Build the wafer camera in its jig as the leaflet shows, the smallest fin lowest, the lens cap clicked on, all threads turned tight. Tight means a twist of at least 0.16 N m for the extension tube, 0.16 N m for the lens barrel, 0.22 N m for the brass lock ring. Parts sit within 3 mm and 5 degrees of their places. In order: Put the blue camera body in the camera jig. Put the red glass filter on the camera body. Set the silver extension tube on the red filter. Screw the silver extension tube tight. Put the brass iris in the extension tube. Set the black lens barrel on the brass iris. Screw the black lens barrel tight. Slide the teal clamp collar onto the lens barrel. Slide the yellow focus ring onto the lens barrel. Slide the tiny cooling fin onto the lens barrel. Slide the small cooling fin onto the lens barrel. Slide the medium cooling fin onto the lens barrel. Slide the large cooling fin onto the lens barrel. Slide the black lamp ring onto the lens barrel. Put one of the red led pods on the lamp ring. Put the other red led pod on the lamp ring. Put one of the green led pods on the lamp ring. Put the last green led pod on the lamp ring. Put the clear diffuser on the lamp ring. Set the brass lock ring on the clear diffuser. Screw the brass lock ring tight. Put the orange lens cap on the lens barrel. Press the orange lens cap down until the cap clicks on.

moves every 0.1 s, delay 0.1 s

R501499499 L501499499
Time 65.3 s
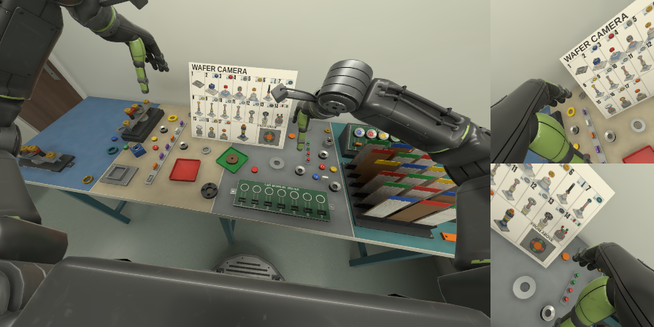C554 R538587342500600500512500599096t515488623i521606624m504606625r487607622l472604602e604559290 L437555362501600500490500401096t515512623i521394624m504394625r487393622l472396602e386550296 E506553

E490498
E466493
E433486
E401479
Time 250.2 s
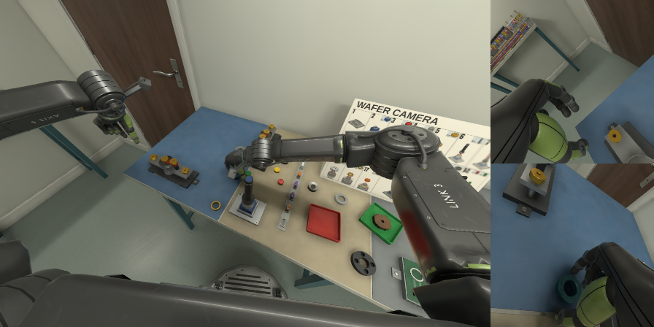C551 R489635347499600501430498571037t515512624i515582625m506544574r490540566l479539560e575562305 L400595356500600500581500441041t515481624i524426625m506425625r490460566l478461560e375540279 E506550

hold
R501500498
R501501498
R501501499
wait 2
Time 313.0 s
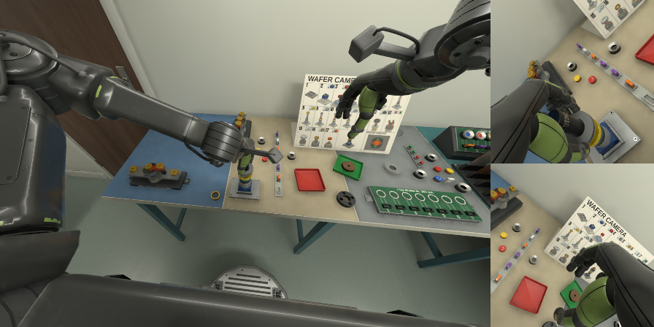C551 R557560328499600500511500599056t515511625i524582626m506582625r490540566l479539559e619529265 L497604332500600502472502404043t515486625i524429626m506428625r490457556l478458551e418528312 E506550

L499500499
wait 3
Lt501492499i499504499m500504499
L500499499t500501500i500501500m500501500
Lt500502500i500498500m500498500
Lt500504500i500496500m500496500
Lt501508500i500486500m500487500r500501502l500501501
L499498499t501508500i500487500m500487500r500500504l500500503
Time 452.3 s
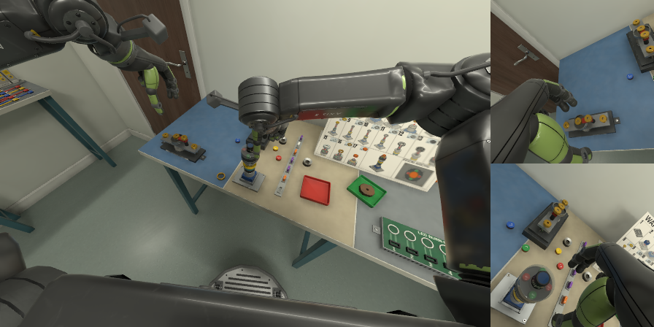C551 R511587338500600502543499590072t515504624i524590626m506590626r490540566l478539558e575532303 L445560352500600500490500401063t515493625i524415626m506414626r490459566l478461560e381525281 E506550

hold
hold
hold
R511495495500501500500 Lt500496500i500505500m500505500
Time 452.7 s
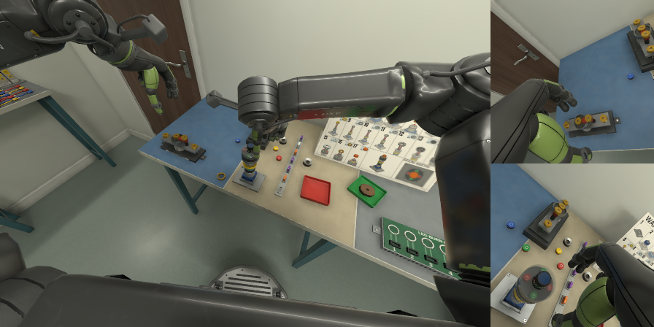C551 R511587338500600501543499590072t515504624i524590626m506590626r490540566l478539559e575532302 L444560352500600500490500401063t515493625i524415626m506414626r490459566l478461560e382525281 E506550

R521490491500502500500 L503500498
R534484486500503500500 L506507497t500496500m500505500
R543480482500503500500 L511517496500498500500t500496500i500504500m500504500
R548478480500504500500e541481471 L517530495500497500500t500496500e505501508
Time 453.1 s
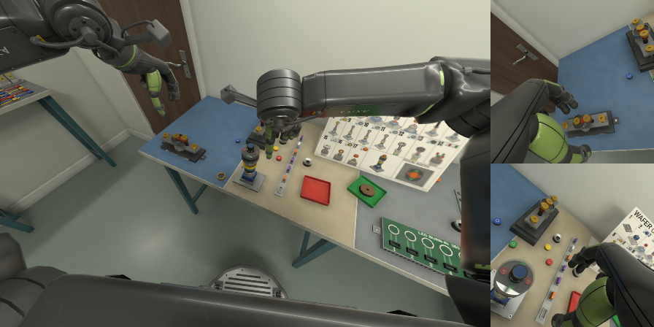C551 R524581333500600501546499589072t515504624i524590626m506590626r490540566l478539559e588529296 L447564351500600500491500400053t515488625i524420626m506420626r490459566l478461560e382526282 E506550

R549478480499504500500e540481466 L522540494501497500500t500496500
R549477480499504500500e540491465 L523545493501496500500t500496499i500503499m500503499l501500499
R549477480499504500500e539498463 L524547493501496500500t500499500i500501500m500501500l501500500
R548477480500504500500 L525547493501496500500
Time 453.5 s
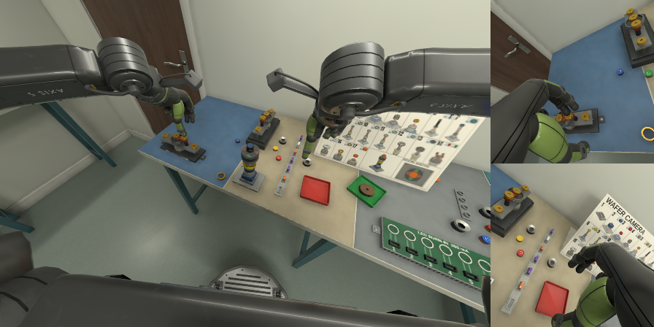C551 R542573326500600501551499586072t515504624i524590626m506590626r490540566l478539559e601524285 L455580349500600501496501400046t516484624i524423625m506423625r490459566l479461559e385527287 E506550

R548478480500504500500 L525548493500496500500i500499500m500499500
R547478480499504499500 L525547493501496500500
R544480481499504499500 L524547493501496500500
R534484485500503500500 L524547493501496500500e528516528
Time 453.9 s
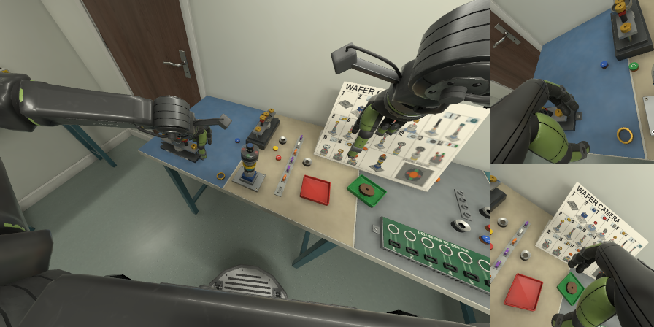C551 R565562316500600500557500582072t515504624i524590626m506590626r490540566l478539559e619527263 L467604347500600502502502400047t515485625i524423625m506422625r490459566l479461560e396533302 E506550

R522488490500502500500 L522545494501496500500
R511494495 L519539495500497500500
L514530496500497499500
L507516497
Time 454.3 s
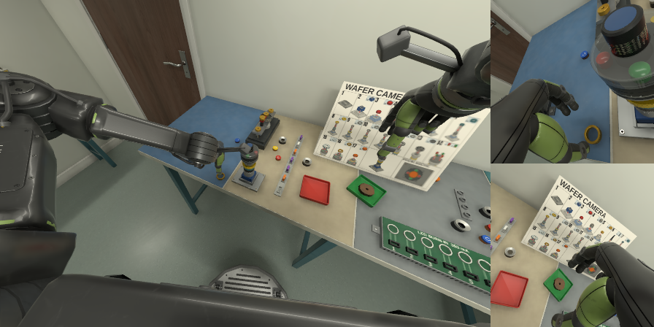C551 R571560314499600500558500581072t515504624i524590626m506590626r490540566l478539559e622529258 L475621345500600502508502400047t515485625i524423625m506422625r490459566l479461560e407542311 E506550

hold
hold
hold
hold
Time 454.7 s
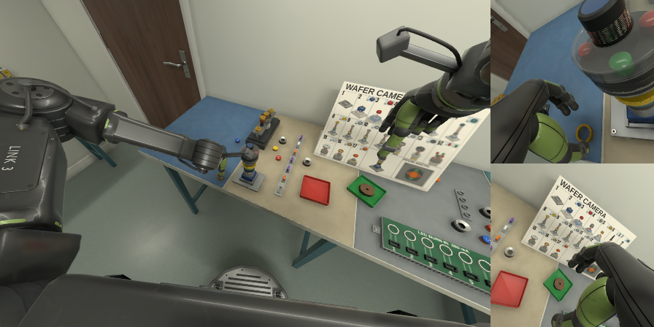C551 R571560314500600500558500581072t515504624i524590626m506590626r490540566l478539559e622529258 L476623344500600502508502400047t515485625i524423625m506422625r490459566l479461560e408543312 E506550

hold
R498499500 L499499500
R497499500 L498499500
L498499500
hold
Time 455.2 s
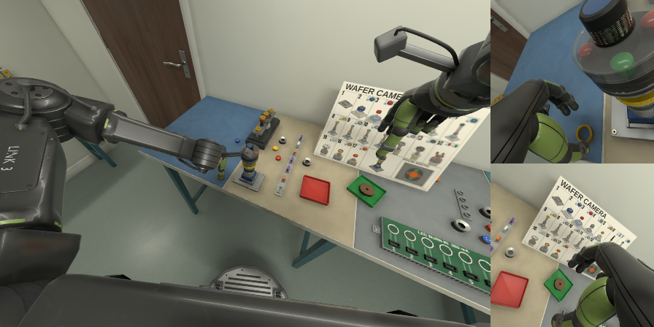C551 R571560314500600500558500581072t515504624i524590626m506590626r490540566l478539559e622529258 L476623345500600502508502400047t515485625i524423625m506422625r490459566l479461560e408543311 E506550

hold
L495509498
L491518498
L493521498
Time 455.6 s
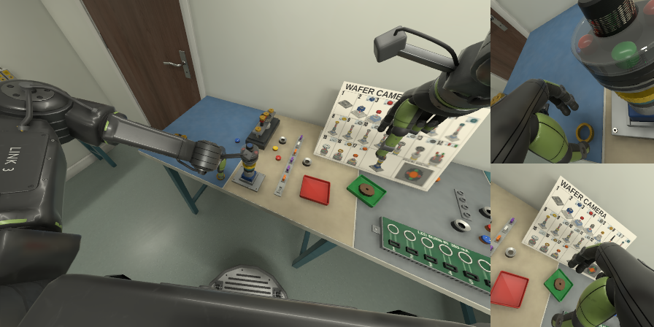C551 R570560314500600500558500581072t515504624i524590626m506590626r490540566l478539559e621529259 L474626345500600502508502400047t515485625i524423625m506422625r490459566l479461560e407544311 E506550

L497517499
L499513499
L500510499
L500507499
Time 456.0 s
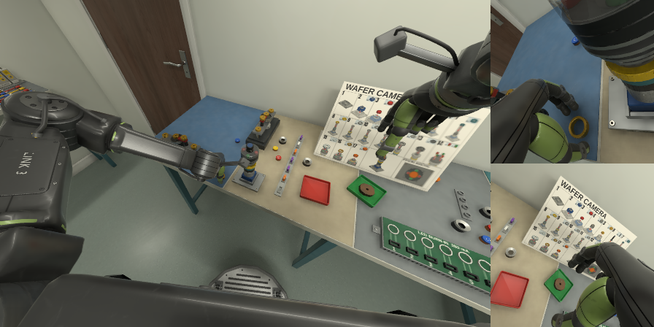C551 R571560314500600500558500581072t515504624i524590626m506590626r490540566l478539559e622529258 L473633344500600502508502400047t515485625i524423625m506422625r490459566l479461560e408549312 E506550

L499503499
L499501499
hold
Lt499499500
hold
Lt499494500i500504500m500505500
L499499499
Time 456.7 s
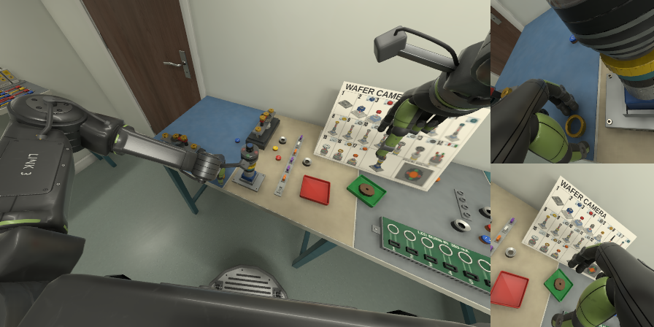C551 R571560314500600500558500581072t515504624i524590626m506590626r490540566l478539559e622529259 L473634345500600502508502400047t515484625i524423625m506422625r490459566l479461560e408550312 E506550

L499498499t500495500i500504500m500505500
L499498500t500495500i500504500m500505500
Lt500495500i500504500m500505500
Li500504500m500505500
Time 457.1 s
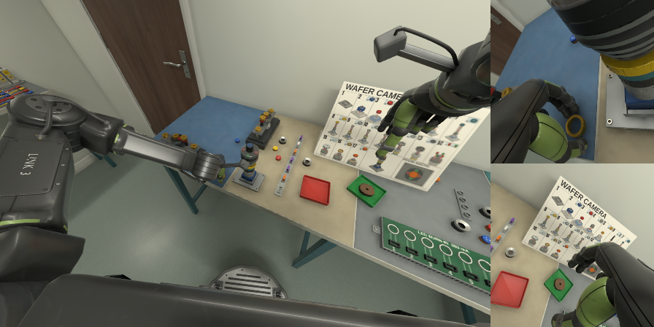C551 R571560314500600500558500581072t515504624i524590626m506590626r490540566l478539559e622529258 L473634345500600502508502400035t515478625i524428625m506429625r490459566l479461560e408550312 E506550

Lt500495500i500504500m500505500
Lt500499500i500504500m500501500
Li500504500
Li500504500m500500499
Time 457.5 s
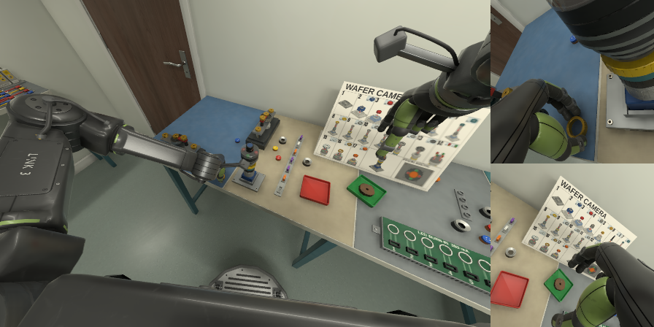C551 R571560314500600500558500581072t515504624i524590626m506590626r490540566l478539559e622529258 L473634345500600502508502400028t515476625i524433625m506432626r490459566l479461560e408550312 E506550

Li500504500
Lt500494499i499500500m500503499
Lt501489498i499502499m500505499r500500498l500499498
Lt501484496i499504498m500506498r500500497l500500497
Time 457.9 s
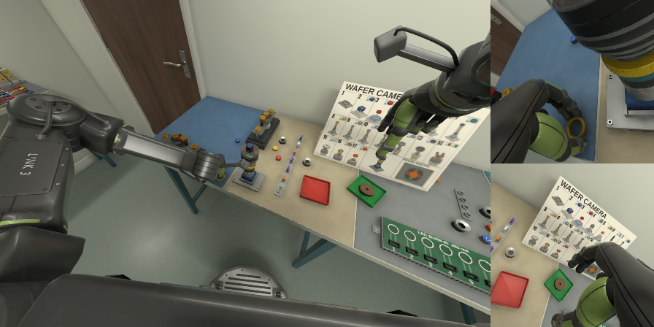C551 R571560314500600500558500581072t515504624i524590626m506590626r490540566l478539559e622529258 L473634345500600502508502400027t515476625i524435625m506432625r490459566l479461560e408550312 E506550

Rt500498500i499502500m500494498 Li499506498m500506498
Rt500494500i496507500m499477490 Lt501487497m500507498r500500497l501500497
Rt500488500i494512499m499458469 Lr500500497
Rt500487499i493512498m500462456 Ll501499498
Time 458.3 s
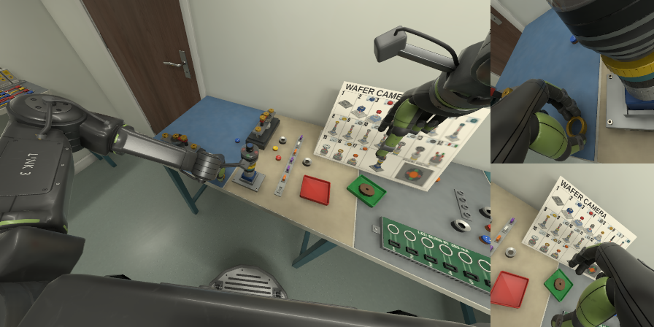C551 R571560314500600500558500581071t515502624i523593626m506581623r490540566l478539559e622529258 L473634345500600502508502400025t515474624i523434625m506432625r490460562l479461556e408550312 E506550

Rt500491499 Lr500500497l500500498
Rt500496499i497503499
Rm500499493 Lr500499497l500500498
Rm500500495
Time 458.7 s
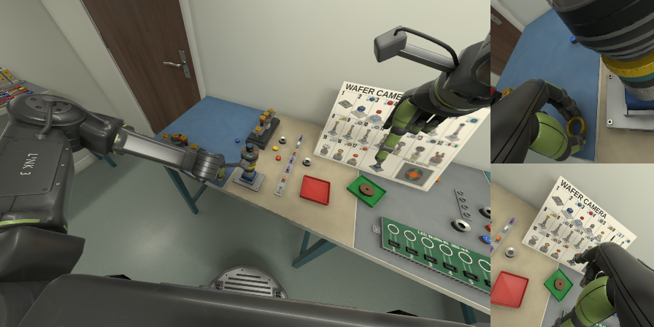C551 R571560314500600500558500581071t515489623i516606624m506543579r490540566l478539559e622529258 L473634345500600502508502400025t515474624i523434625m506432625r490460559l479461554e408550312 E506550

R498499500t501505501i500495501 L499498499
R491505503503497504500t500511501i500488501 L499491499i500506499r499499499l500499499
R483512507506494509500t500508501i500489501 L499481499500498500500
R474521513509490515500t500506500i500498499 L500470500500488500500e505482501
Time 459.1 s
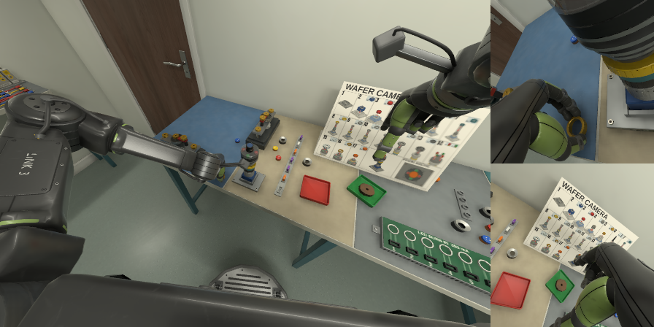C551 R569561315497600502557500582063t515493624i515599626m506543575r490540566l478539559e622529259 L473633344500600502508502400025t515474624i523434625m506432625r490459557l479460552e407549312 E506550

R467528518511486520500t500501500i500501500e510523492 L500461500500476500500t500490498i499505499r500499499l500499499e515479505
R463532520511484524500t500507501i500495501m500500499l501500500 L501456500500467501500e522478507
R462532521510484526500t500501500i500499500m500501500 L501454500500462501500t500488497i499506498r500499499
R461533522509484526500t500506500i500495500m500500499 L500454499500459501500t501486496m500508497
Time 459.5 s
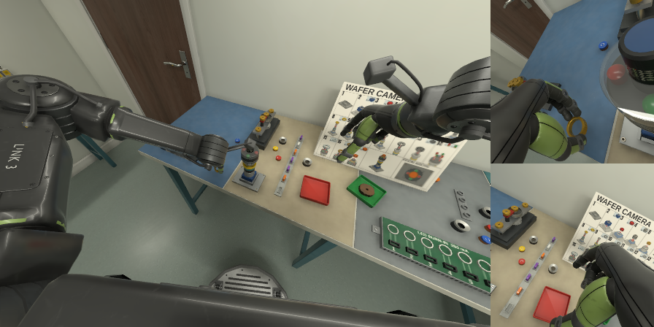C551 R552574324464593513537501593052t515501625i515592626m506543574r490540566l479539559e626542256 L473615345499600502545502411026t515474625i524435625m506432625r490457556l478459551e415539314 E506550

R460533523508485526500t500510500i500491500m500500497r500500497l500500498 L500453499500459501500t501485496i499506498e532470503
R460534523506485527500t500499500i499500500m500500501r500500501l500500501 L503454499500459500500e538453496
R460534523505484528500i500504500m500500501r500500501l500500501 L508455498500459500500m499508497e546447490
R461534523503485527500m500500502 L518460496500458501500e550464492
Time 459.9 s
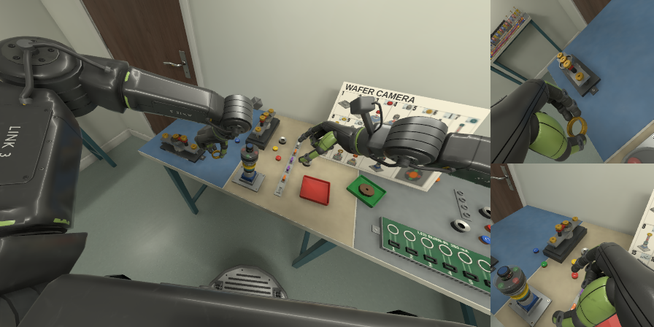C551 R537586333434574511517501598043t515507625i515586626m506543572r490540564l479539558e626551259 L474598344498600501584502446025t515474624i524435625m507432625r490457556l478459551e426528314 E506550

R463532522502486525500e482515536 L529466494500459501500e550486497
R470526518501489520500 L536477493500459500500e552499500
R480517514500493514500 L540485492500459500500e553506499
R491507508e484480522 L541490491500460500500e554508496
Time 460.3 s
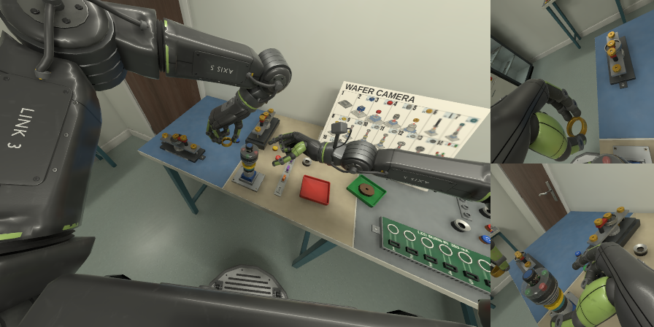C551 R520599342411546495495501600052t515501625i515592626m506543574r490540566l479539560e618556273 L485584342497600500600503505025t515474624i524435625m506433625r490457556l478459551e447518311 E506550

L540494490500462500500e554505489
R499499498501500500500 L530501492500472499500e540508492
L518508494501483499500
L505508497500492499500
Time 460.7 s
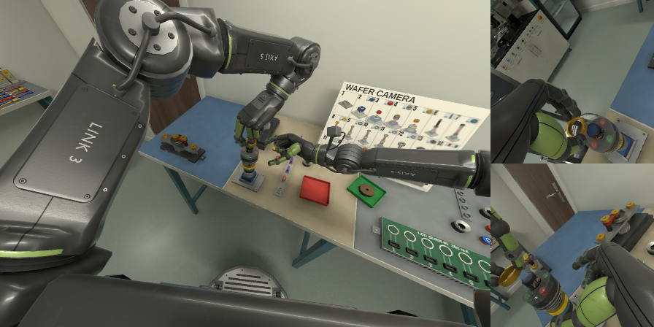C551 R518601344409540493492500600052t515501625i515592626m506543574r490540566l479539560e614551278 L503583339497600499582503557025t515474624i524435625m506433625r490457556l478459551e469522308 E506550

R497499500 L499503500t501488497i500505499m500507498
Lt501490498i500504499m500506498
hold
Lt500490498
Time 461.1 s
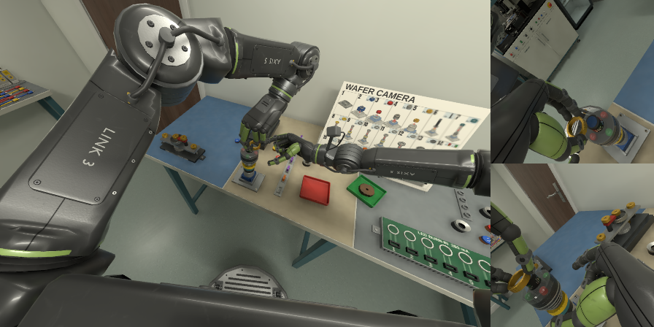C551 R518601344409541493492500600052t515501625i515592626m506543574r490540566l479539560e615551278 L504584339498600498579503561025t515474624i524435625m506432625r490457556l478459551e469523309 E506550

hold
R498499498 L499499498
R498499498 L498499498
R498499498 L498499498
